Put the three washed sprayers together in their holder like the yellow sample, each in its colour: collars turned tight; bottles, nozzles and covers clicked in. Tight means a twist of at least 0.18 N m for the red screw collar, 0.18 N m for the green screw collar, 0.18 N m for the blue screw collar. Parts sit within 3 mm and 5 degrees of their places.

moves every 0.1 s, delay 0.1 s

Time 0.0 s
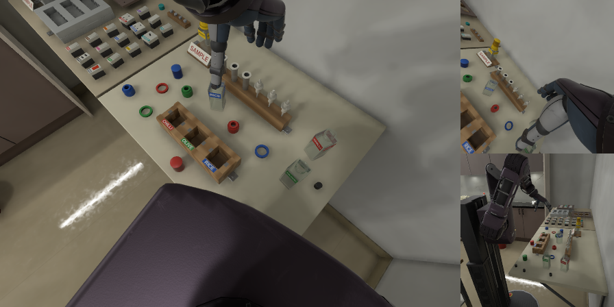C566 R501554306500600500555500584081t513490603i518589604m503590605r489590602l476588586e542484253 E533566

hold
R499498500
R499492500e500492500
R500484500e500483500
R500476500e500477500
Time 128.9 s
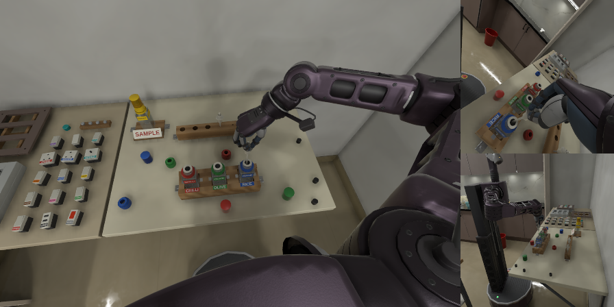C557 R511614323499600500403499478004t513530604i519543605m505550605r492536547l482535543e591562301 E481558

R503538498502500502500
R502537498502500502500
R500531498
R499523498501500501500
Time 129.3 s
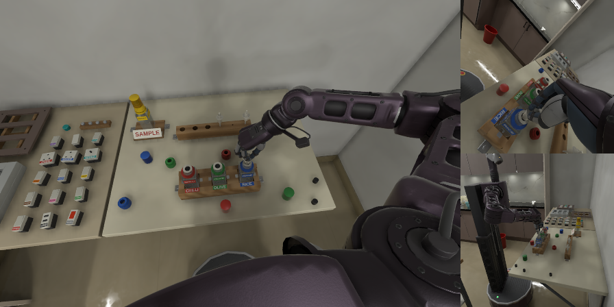C557 R512627323497600502403497478004t513530604i519543605m505550605r492536547l482535543e591566300 E481558

R499512498
hold
R500500499
hold
hold
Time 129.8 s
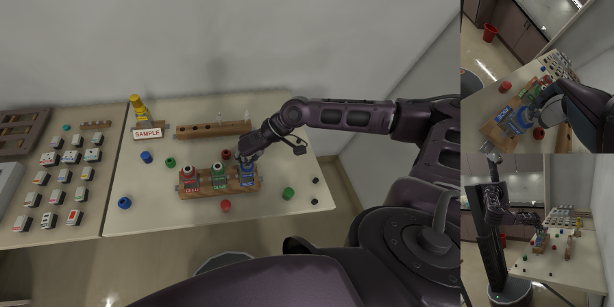C557 R512632323496600502403497478004t513530604i519543605m505550605r492536547l482535543e591568299 E481558

R499499500500499500500t500507498i500499500m500493497
Rt499500500i500499500m500499500
Rt500498500i500502500m500502500
Rt500496500i500504500m500504500
Rt500492500i500514500m500508499r500500501l500500501
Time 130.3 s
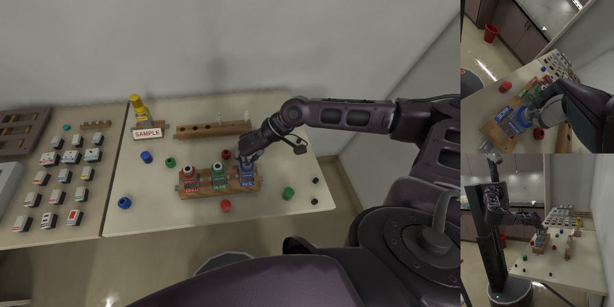C557 R512631323496600502403496477007t512528604i520543605m505552606r492536547l482535543e591568300 E481558

Ri500514500m500507499r500498505l500499503
R499500499t500496500i500510500m500503500r500499504
Ri500503500r500498504l500499504
R499491499t500497500i500504500m500502500r500499504l500499503
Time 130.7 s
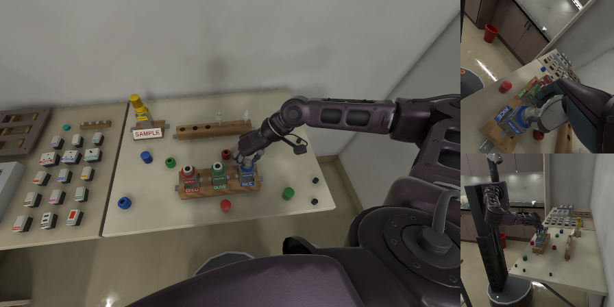C557 R512631323496600502403496477024t512521604i520557605m505559605r492534550l482534546e591568300 E481558

R499476500500502500500l500499503
R499467512500504499500r500501503
R500470530499506499500r500500501
R500481547499508499500r500500501l501500501e488493514
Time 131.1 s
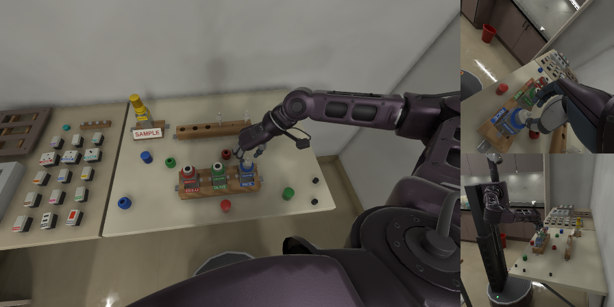C557 R512624325496600503402497479029t512519604i520560605m505560605r492534554l482533549e592565299 E481558

R500494556499509499500
R500502560500509499500
R501505559500509499500
R501506560500509499500
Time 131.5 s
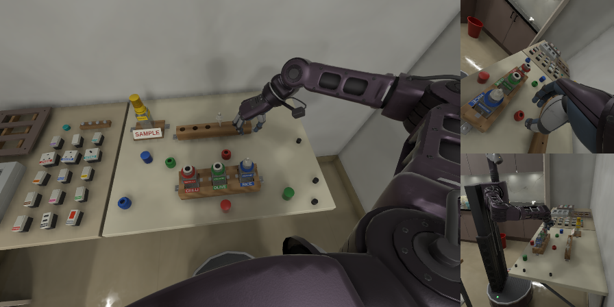C557 R513620345498600501400498491030t512518604i520561605m505561605r492534555l482533550e585565306 E481558

R501507559500509498500
R501511558500509498500
R501519555500509498500
R500528542500508499500
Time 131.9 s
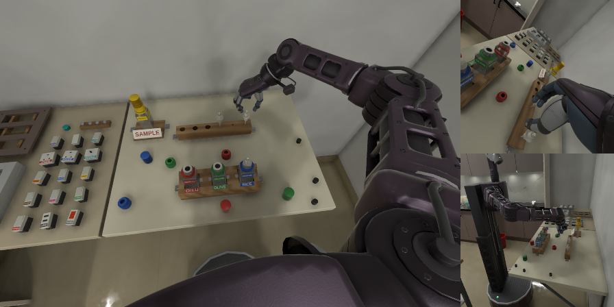C557 R514622369499600500400499503030t512518604i520561605m505561605r492534555l482533550e571568315 E481558

R500535523500506499500e464515509
R500530508
R501516501501502499500
hold
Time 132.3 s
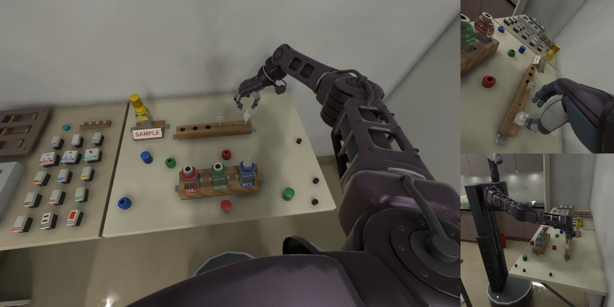C557 R514634381500600498401500511030t512518604i520561605m505561605r492534555l482533550e556574320 E481558

R500500498
hold
R499502498t500505500i500496500m500495500
R500509498
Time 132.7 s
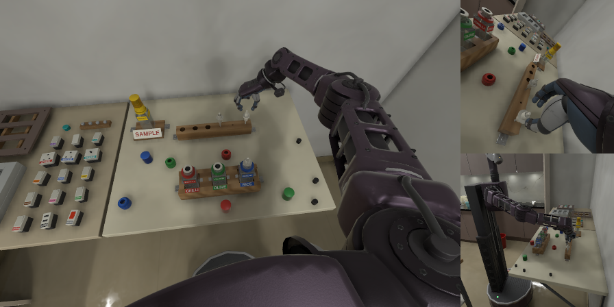C557 R514636381500600499401500512030t512518604i520561605m505561605r492534555l482533550e555575320 E481558

R500516498t500505500
R500517499t500504500i500496500m500495500
R499513499t500504500
R499507499t500504500i500496500m500495500
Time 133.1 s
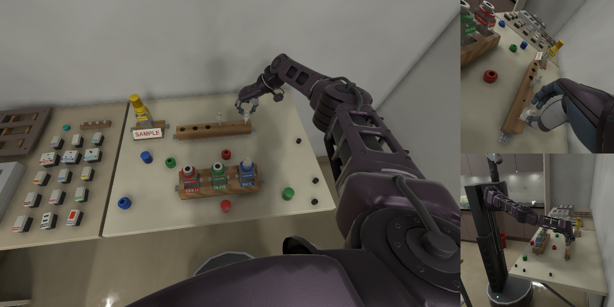C557 R515641381500600499401500512020t512524604i520556605m505555605r492534555l482533550e553578320 E481558

R499502499501499500500t500504500i500496500m500495500
Rt500504500i500496500m500495500
R500499498t500499500i500496500m501500500
Ri500496501
